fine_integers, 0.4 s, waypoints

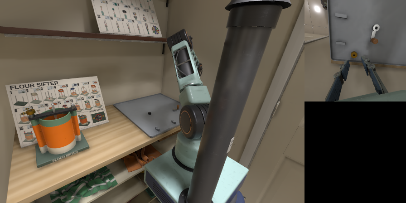R 402 -501 70, 7 -19 -98, 93 37 0, 45. Base. Camera -167 374 499, 70 -59 -40, -63 -78 6
40210,-50141,7008,16625,24539,-1786,4527,0,0,0

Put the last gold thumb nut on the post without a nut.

40127,-50034,3111,16634,24544,-1781,4527,-9,-11,0
